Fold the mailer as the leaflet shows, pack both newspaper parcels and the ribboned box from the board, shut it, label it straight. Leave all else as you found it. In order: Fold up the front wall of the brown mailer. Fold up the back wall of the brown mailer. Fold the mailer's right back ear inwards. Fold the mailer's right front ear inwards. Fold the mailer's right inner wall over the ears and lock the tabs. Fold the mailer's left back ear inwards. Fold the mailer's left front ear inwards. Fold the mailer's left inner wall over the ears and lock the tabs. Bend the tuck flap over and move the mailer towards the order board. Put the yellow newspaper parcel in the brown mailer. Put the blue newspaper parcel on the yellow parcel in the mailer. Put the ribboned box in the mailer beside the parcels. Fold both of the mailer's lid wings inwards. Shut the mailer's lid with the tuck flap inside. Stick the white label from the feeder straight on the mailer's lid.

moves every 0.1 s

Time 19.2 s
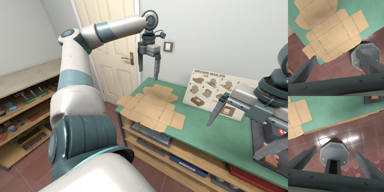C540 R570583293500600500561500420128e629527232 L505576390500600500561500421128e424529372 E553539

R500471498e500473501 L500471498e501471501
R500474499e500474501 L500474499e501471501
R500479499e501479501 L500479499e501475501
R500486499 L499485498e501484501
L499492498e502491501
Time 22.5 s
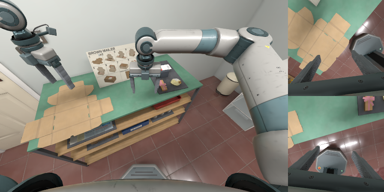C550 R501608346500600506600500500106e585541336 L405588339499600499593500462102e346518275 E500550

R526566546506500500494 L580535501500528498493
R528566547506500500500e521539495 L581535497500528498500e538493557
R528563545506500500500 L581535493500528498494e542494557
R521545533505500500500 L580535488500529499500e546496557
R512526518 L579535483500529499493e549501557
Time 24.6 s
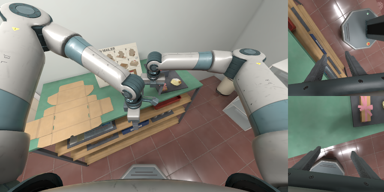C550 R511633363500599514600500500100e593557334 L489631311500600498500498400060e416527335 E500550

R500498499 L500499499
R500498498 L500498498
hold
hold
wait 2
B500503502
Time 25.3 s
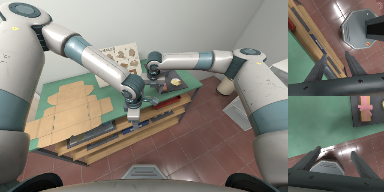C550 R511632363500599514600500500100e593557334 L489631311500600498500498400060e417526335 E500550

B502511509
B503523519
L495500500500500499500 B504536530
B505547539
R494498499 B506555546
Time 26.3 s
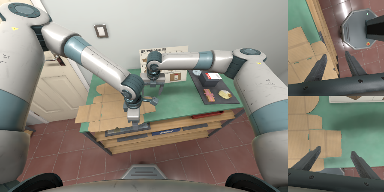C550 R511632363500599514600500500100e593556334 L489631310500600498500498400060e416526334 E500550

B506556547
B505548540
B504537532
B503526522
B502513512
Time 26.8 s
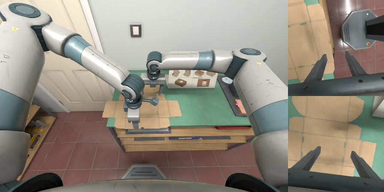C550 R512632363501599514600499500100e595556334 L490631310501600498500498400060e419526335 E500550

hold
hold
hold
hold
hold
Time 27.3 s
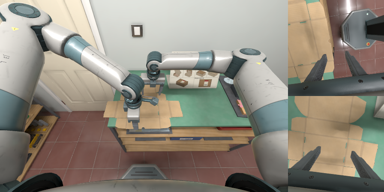C550 R511632363500599514600500500100e592557334 L488631311500600498500498400060e415527335 E500550

hold
hold
hold
R501503499 L501503499500500500476
R500522499 L500521499
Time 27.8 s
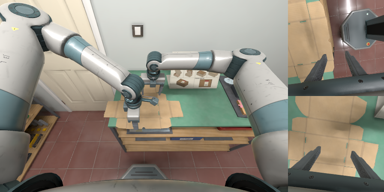C550 R511632363500599514600500500100e593557334 L489631311500600498500498400049e416527335 E500550

R499545499 L499542499500500500464
R498564499 L499559499
R498571500e492542497 L500565500500500500487
R499567500 L500561500
R499558499 L500554499e509543504
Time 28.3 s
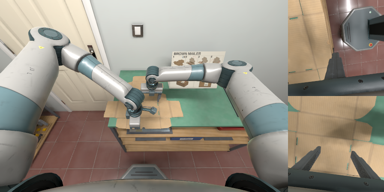C550 R510654363500599513600500500100e591570333 L489651311500600498500498400000e419544338 E500550

R499544498 L500542498e507533503
R499532498 L500531499
R500519499 L500519499
R500510499
hold
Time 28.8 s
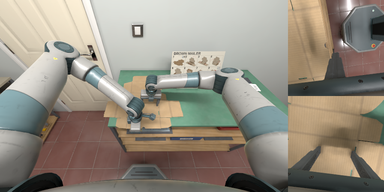C550 R510665364500599514600500500100e589576333 L489663311500600498500498400000e421553339 E500550

hold
hold
hold
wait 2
L499503501
R500509499 L499507503
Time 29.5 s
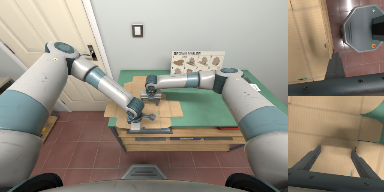C550 R510665364500599514600500500100e589576333 L489664312500600498500498400000e421553340 E500550

L498509505
L499507507
L499504509
L499502510
hold
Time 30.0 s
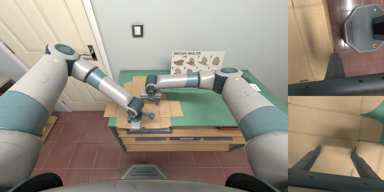C550 R510665364500599514600500500100e589576333 L488666315500600498499498400000e420555339 E500550

L499498505
L499492504
L500485505
R500509499500499500500 L500479507
L500476509
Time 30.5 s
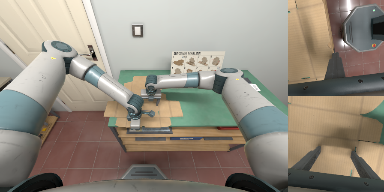C550 R510665365500599514600500499100e589576334 L488662316500600497500497400000e419552339 E500550

L499474512
L497472515501500498500
L493470523501500495500
R501509498 L489470531501499491500e455477487
L487476540502499488500e450482484
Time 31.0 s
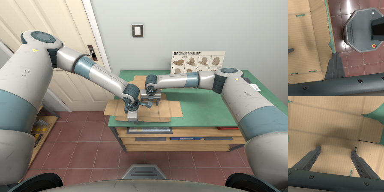C550 R510665365500599514600500499100e589576333 L486652322506600497500497400000e411544337 E500550

L489484546502499486500
L493493551502499484500
L496502553502499484500
L498508548502499486500
L497512539501500489500
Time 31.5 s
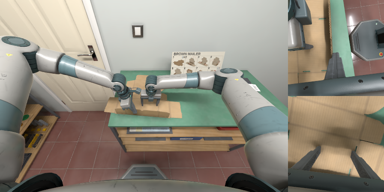C550 R510665365500599514600500500100e589577333 L484651340526597498499498400000e394545331 E500550

L497514530501500493500
L497515523
L498517518501499498500
L499519515
L500520512
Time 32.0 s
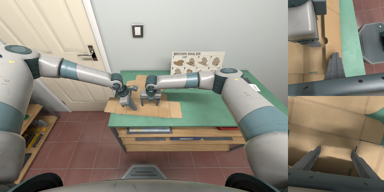C550 R510665365500599514600500500100e589577333 L484656349531595498499498400000e391551330 E500550

L500519509e509512504
L500516505
L499514503
hold
hold
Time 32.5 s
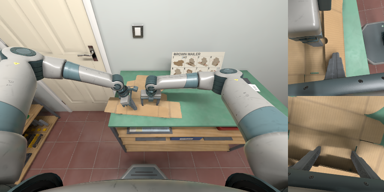C550 R510666365500599515600500500100e589577334 L484659351532595499500499400000e392553331 E500550

hold
hold
hold
L499509499
hold
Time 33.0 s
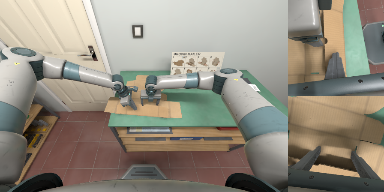C550 R510666365500599515600500500100e589577334 L484659351532595499500499400000e392554331 E500550

hold
hold
hold
hold
hold
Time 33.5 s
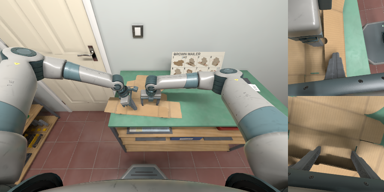C550 R510666365500599515600500500100e589577334 L484659351532595499500499400000e392554331 E500550

hold
hold
L500493488499500502500
L500479478499499503500
L496467470498494505500
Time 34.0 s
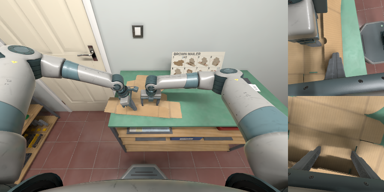C550 R510666364500599514600500500100e589577333 L484656347530595499500499400000e392552330 E500550

L492460471496487505500e493469495
L483455480494476504500e483466489
L477456488493470502500e476468484
L479466495494474501500
hold
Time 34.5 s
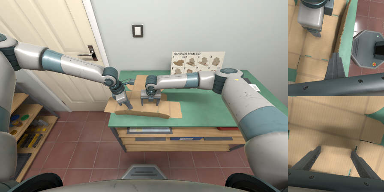C550 R510666364500599514600500500100e589577333 L478641341526596501527493404000e385540326 E500550

hold
hold
hold
hold
hold
R502502498 L504501492500508505500
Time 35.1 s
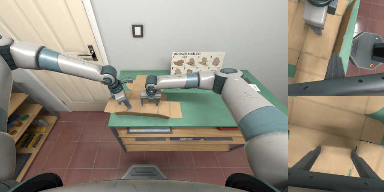C550 R510666364500599514600500500100e589577333 L476639341526597500533491406000e384538325 E500550

R502496499500500500500 L507503485501516509500
R502494503500505500500 L510505479502523513500
R502495507500510500500 L511505477503525515500
R501502508 L511505476503526515500
R500510504500506500500 L509508478503525514500
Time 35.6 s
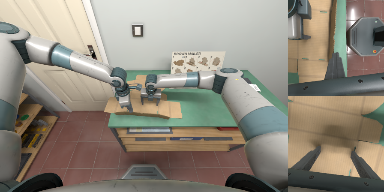C550 R510665365501599514600500493100e589577332 L480641334511599498508497400000e397535330 E500550

R500511501 L506517484502519507500e533504513
R500509500 L503526492500512499500e508517505
Re497504500 L501525508499506492500
L499518524499503488500
L500510538499501485500
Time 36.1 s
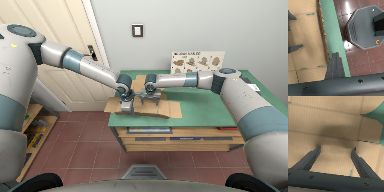C550 R510665367501599514600500491100e588577333 L481648333510599497490498401000e401539333 E500550

L503507544499500484500
L503508543499500485500
L502510538499500488500
L501512530500500491500
L500514524
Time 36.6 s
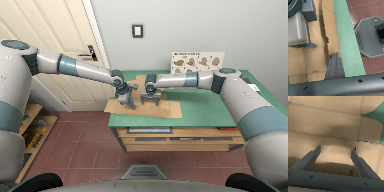C550 R510666367501599513600500491100e588577334 L482652348528596495489498401000e391548330 E500550

L500516519501499497500
L500517516
L500518513
L500519511
L500518509e509511504
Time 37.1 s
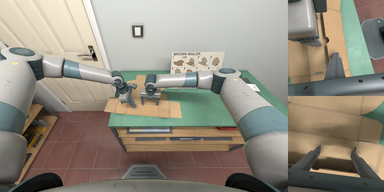C550 R510666368501599514600500491100e588577334 L482657354531595495489498401000e392554331 E500550

L500517508e509508504
hold
hold
hold
hold
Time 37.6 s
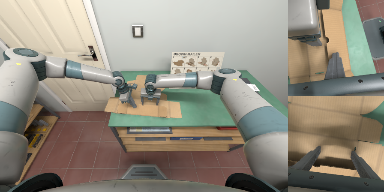C550 R511666368501599514600500491100e588577335 L483659356531595495490498401000e393555332 E500550

hold
hold
hold
hold
hold
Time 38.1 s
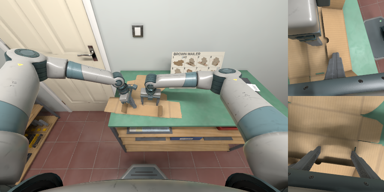C550 R510666367501599514600500491100e588577334 L483660356531595495490498401000e393555331 E500550

hold
hold
hold
hold
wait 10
L499490492500500501500
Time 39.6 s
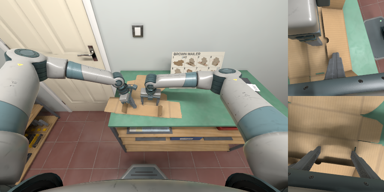C550 R510666367501599514600500491100e588577334 L483660356531595495490498401000e393555331 E500550

L498476483500499502500
L495465475499496504500
L491461472498490506500
L484460481496480505500e486466491
L477462493494471504500e483467488
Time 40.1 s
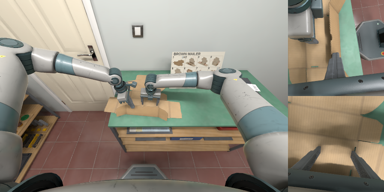C550 R510666367501599513600500491100e588577334 L480649348527596496499497400000e390546329 E500550

L472472509493464504500
L469484523494462506500
L469498535494461508500
L470507544495460509500
L471513548495460510500
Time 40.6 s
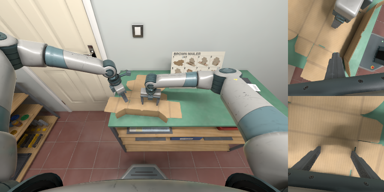C550 R511665367501599513600500491100e588577334 L468643359519598501552491415000e386539326 E500550

L471516549496460510500e519504511
L470516549496461511500e524504513
L471516549496461510500e527505514
L471518549497461510500e529511515
L472521549497461509500
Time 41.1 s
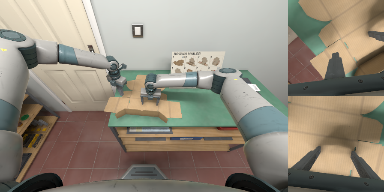C550 R510665367501599513600500491100e588577333 L456650378505600501589496455000e394540330 E500550

L474527548498463508500
L477532545499466506500
L483534534500476504500
L490532522501486502500
L495523511
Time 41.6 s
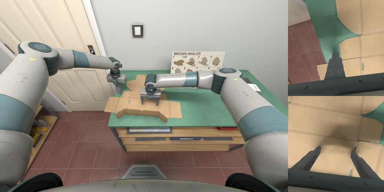C550 R510665367501599513600500491100e588577333 L449662392498600499599502489000e403551335 E500550

hold
hold
L500501500
hold
hold
hold
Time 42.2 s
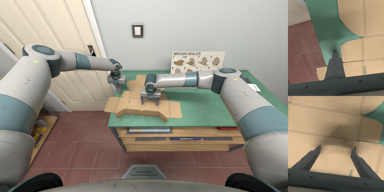C550 R510665367501599513600500491100e588577333 L449664393498600500600502490000e404554335 E500550

L500504501
L500507502
L502508501e507507502
L505507501e510505503
L508504499
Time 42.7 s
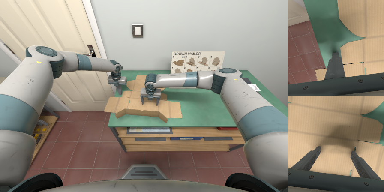C550 R510665367501599513600500491100e588577333 L449666394498600500599502490000e406555335 E500550

L510502499
hold
L506500499
L504494499
L505487499
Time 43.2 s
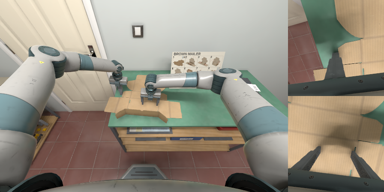C550 R511666367501599513600500491100e588577333 L451666394497600500599503490000e408555336 E500550

L506480499
L509477499
L513475498
L517473498
L524473497e511484503
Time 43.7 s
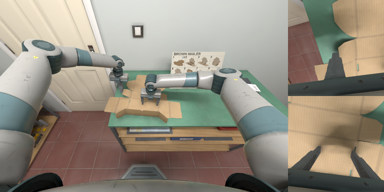C550 R511666367501599513600500491100e588577333 L454657393497600500599503490000e407550336 E500550

L532474496e516485504
L539480495e523488506
L541487495
L529490496500501499500
L510488499500501499514
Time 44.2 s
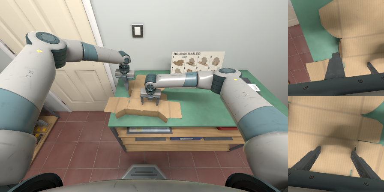C550 R510665367501599513600500491100e587577333 L466650392498600500599502490000e414544338 E500550

L497488501499501495500
L492491503497501491508
L492497505494501486500
L493502505492502482506
L493505506491502480500
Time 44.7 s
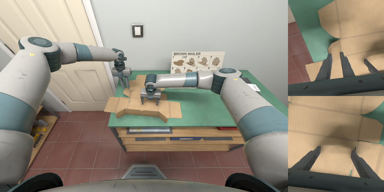C550 R510666367501599513600500491100e588577333 L464648393510599495599490489026e407548336 E500550

L493505506491502478506
L493505506491502478500
L493505506491502478506
L494504506491503478500
L494504507491502478506
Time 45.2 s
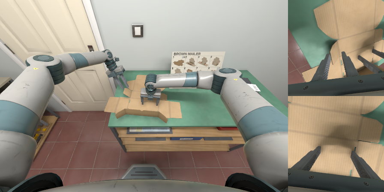C550 R511666367501599513600500491100e588577333 L461650396540590480590457489044e403562334 E500550

L494503506491502479500
L495503505492502481500
L496502503494502484500
hold
L499500499498500495500
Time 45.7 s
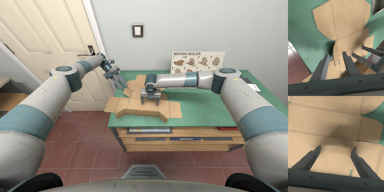C550 R510666367501599513600500491100e588577333 L459651398558576472578438492044e414575335 E500550

hold
hold
L500499498500500500500
hold
L503502497500500500503
L509510494
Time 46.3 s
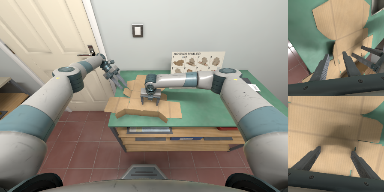C550 R510666367501599513600500491100e588577333 L459651398559576471577437492047e416576335 E500550

L516518491500500499495
L519522489500500500500
L520523489500500501489
L518521490501500502500e503506500
L515517492501500503500e504504501
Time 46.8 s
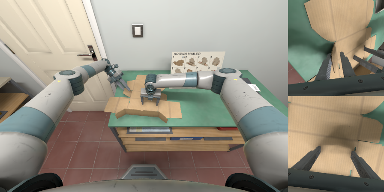C550 R510666367501599513600500491100e588577333 L466660395558576471578438492028e416580334 E500550

L510511494
hold
hold
L500500498500500500472
hold
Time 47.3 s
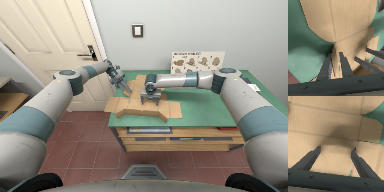C550 R510665367501599513600500491100e588577333 L468662394557577472579439492008e415580334 E500550

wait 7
L500500498
hold
hold
L499499497506502496500
L498496495512503492500
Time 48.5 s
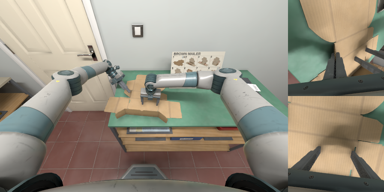C550 R510665367501599513600500491100e588577333 L468661394558577473578438490003e413580334 E500550

L497494494518505488500
L497493493520506487500
L497493492521509488500
L497493491521511489500
L497493490521513489500e472507483
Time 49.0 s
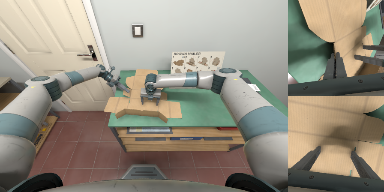C550 R510665366501599513600500491100e588577333 L467659392570571490565431468003e392581325 E500550

L497493490521515490500
L497493490520517491500
L498493490520518492500
L498494490519519493500
L498494490519520493500
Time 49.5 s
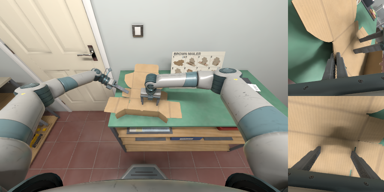C550 R510665366501599513600500491100e588577333 L466658389577564495551435443005e383585319 E500550

L498495491519521494500
L499495491520521494500
L499496492520521495500
L500496492520520496500
L501497493521520498500
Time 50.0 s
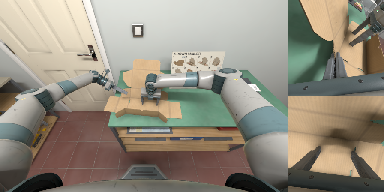C550 R511665367501599514599501490100e589577333 L465657387581558492527451417003e383590316 E500550

L502497493522520499500e504500503
L502497493522519499500
L502497493522519499500
L502497493522518499500
L503497493522517498500
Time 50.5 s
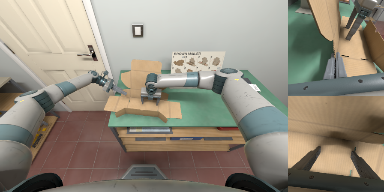C550 R511665367500599514599502490099e589577333 L464656385582557491506476403003e381591314 E500550

L503497492522517497500
L503497492521516497514
L504498493515512498500
L504498495
L503498498504504500497
